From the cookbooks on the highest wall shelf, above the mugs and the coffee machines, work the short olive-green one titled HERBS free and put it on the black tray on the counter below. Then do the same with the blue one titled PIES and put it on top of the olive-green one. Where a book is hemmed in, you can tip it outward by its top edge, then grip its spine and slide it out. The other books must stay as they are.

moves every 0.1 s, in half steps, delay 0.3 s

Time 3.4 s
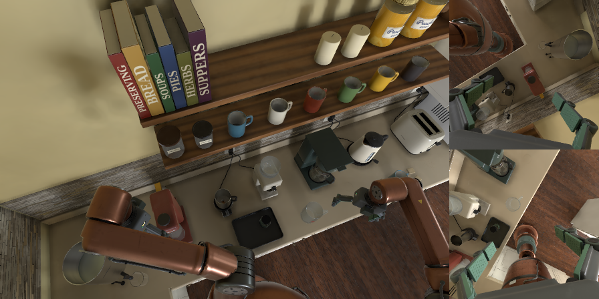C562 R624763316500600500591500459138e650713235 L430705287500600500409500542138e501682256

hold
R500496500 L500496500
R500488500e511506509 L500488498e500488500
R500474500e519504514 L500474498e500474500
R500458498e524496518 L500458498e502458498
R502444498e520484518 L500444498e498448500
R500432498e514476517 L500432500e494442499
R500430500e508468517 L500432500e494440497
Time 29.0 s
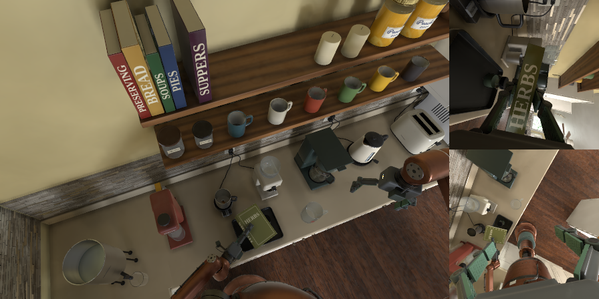C562 R624717316500600500591500458138e657687244 L523851315558521579524403507035e422803207

L496498498
L500498500500500496500
hold
L500496500
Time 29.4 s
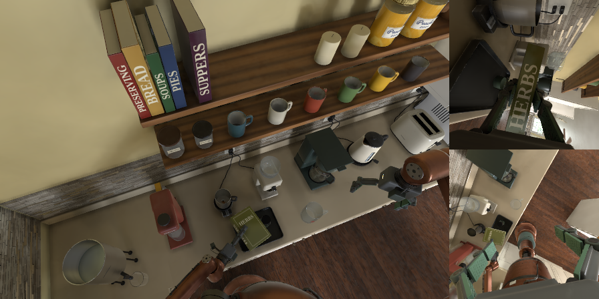C562 R624717316500600500591500458138e657687244 L516855313557526578524404515035e419800206

L500496498500500496500
hold
hold
L500506498
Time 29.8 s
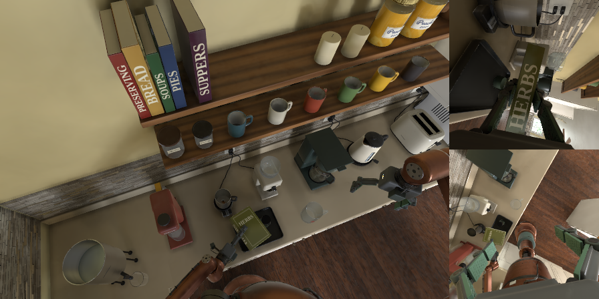C562 R624717316500600500591500458138e657687244 L515856313557526578523404515035e419800206

L500518498
L500536498
L500552498
L500564496
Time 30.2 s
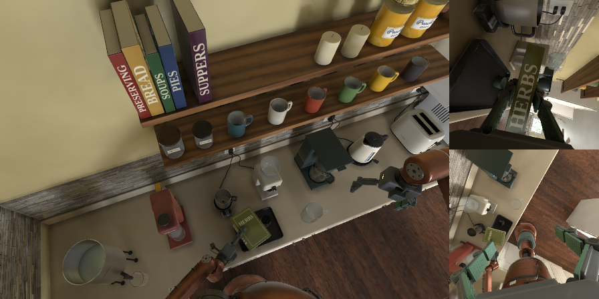C562 R624717316500600500591500458138e657687244 L515856313557526578523404516035e419800206

L502570496500498498500
L503570494
L503564494
L500552496
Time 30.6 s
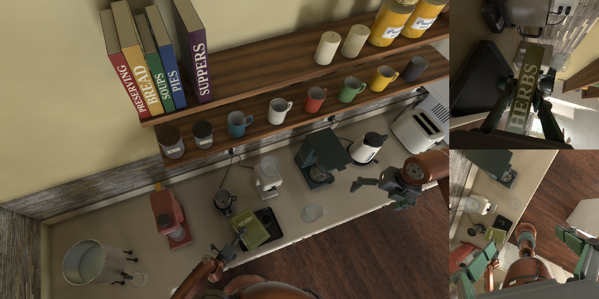C562 R624717316500600500591500458138e657687244 L515862313558526578522404515035e424804203

L500540498
L500526498
L500514498
hold
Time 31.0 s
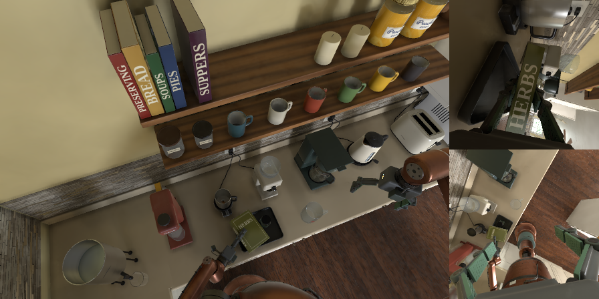C562 R624717316500600500591500458138e657687244 L516874313557526578522404516035e433810200

hold
hold
hold
hold
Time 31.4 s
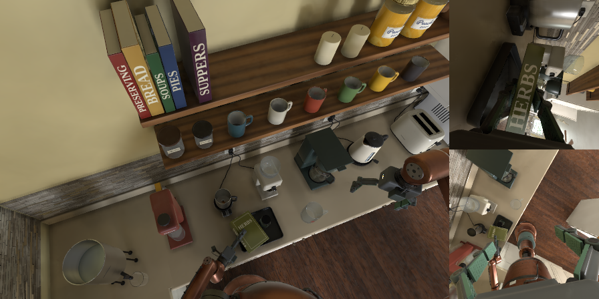C562 R624717316500600500591500458138e657687244 L516878313557526578522404516035e436812199

hold
hold
hold
hold
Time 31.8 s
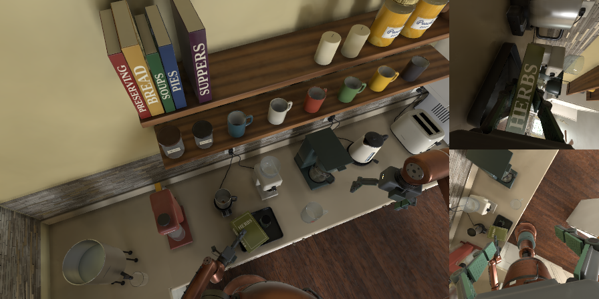C562 R624717316500600500591500458138e657687244 L516878313557526578523404516035e436812199

L500500498500500500500
L502502500498500504500
L502506500493500511512
L504502502488500517500
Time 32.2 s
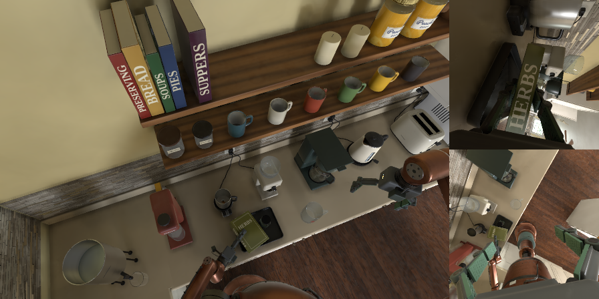C562 R624717316500600500591500458138e657687244 L516878313557526578523404516035e436812199

L504498502484500523519
L502492502482500524500
L500492498480500526512
L495492493480500526500
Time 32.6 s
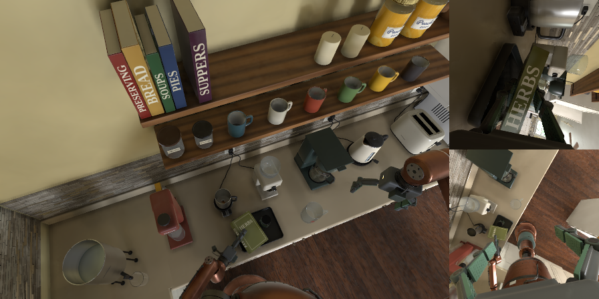C562 R624717316500600500591500458138e657687244 L516879313555531577527406519043e432810203

L489494489482502524506e444454605
L479496484486502519500e457458570
L470498479e465462533
L466498475495500506500
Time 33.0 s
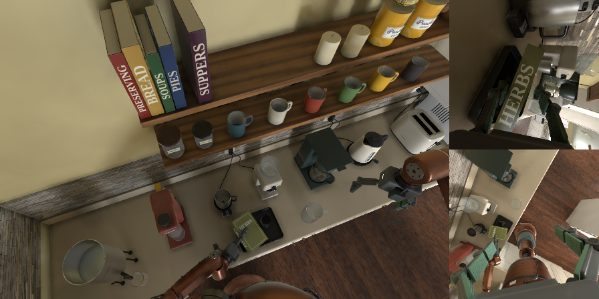C562 R624717316500600500591500458138e657687244 L516878313551544574538411526063e419804221

L464498475
L466496473
L468492475
L474476474
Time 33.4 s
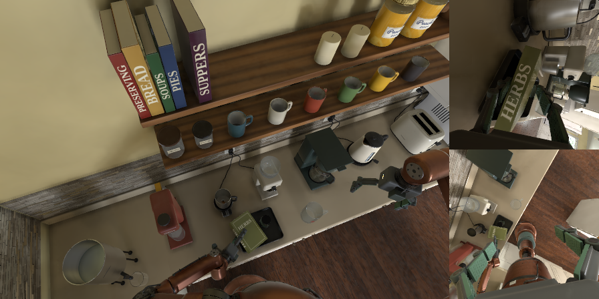C562 R624717316500600500591500458138e657687244 L513877311546554571546418532066e413798229

L481454470
L487430467502500498500
L493414465
L497420470
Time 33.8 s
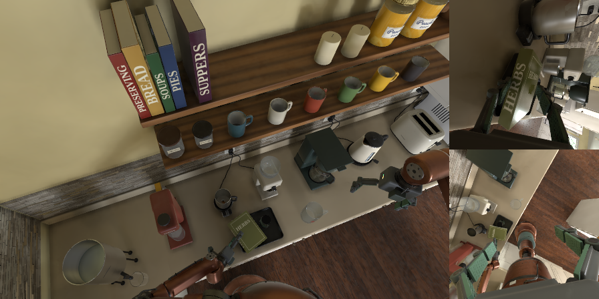C562 R624717316500600500591500458138e657687244 L508876307546554570547418533066e410794225

L500434476
L499458486
hold
hold
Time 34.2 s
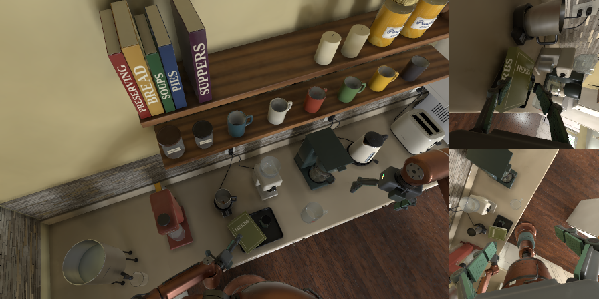C562 R624717316500600500591500458138e657687244 L506864301546554571546418532066e405786221

hold
hold
L509498507504500500500
L519494516508500501486
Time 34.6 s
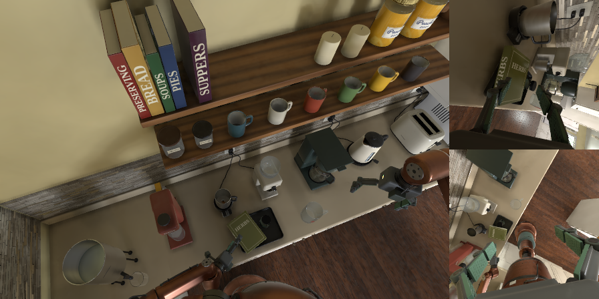C562 R624717316500600500591500458138e657687244 L506859300546554571546417532066e403783220

L537488530516498503500
L552482543524498504500
L571474557531496507500
L582466568535494509500
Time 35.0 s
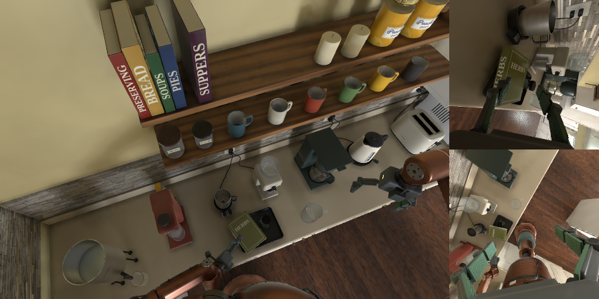C562 R624717316500600500591500458138e657687244 L507859300546552572546417531066e404784220

L593454577539492512500
L597442581541490512500e608606508
L597430581541488512500e611600516
L591420581539488512500e612590524
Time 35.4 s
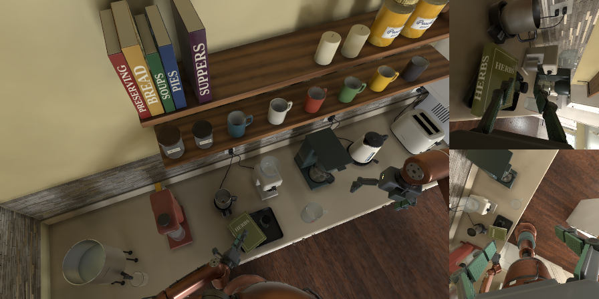C562 R624717316500600500591500458138e657687244 L516856308543543579549415519052e413797218

L587410578537486513500e614580531
L581402578537484513500e615572537
L574394573535482513500
L566388570533480513500
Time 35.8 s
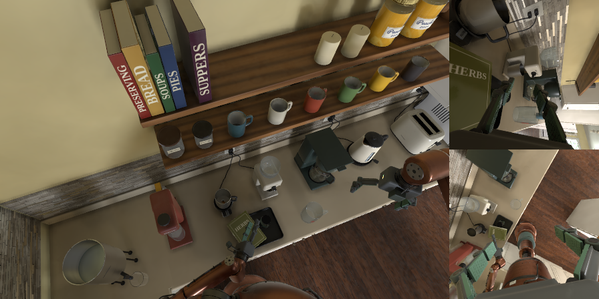C562 R624717316500600500591500458138e657687244 L529848320537529588553415505052e430813220

L558386566529480513500
L551384561527478513500
L543380558525476512500
L535374555523476512500e607524558
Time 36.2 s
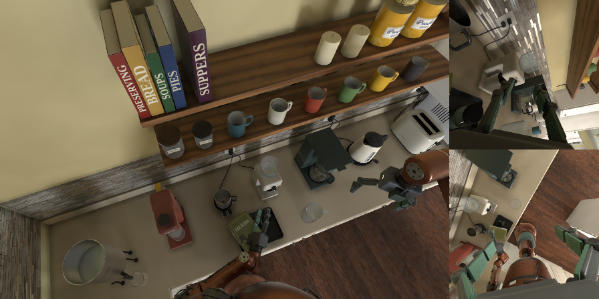C562 R624717316500600500591500458138e657687244 L543830333526511596560420493052e448824226

L529368553521474514500e607518564
L521364550519472514500e604510566
L516362546517470512500e609504564
L510362541515470511500e609498564
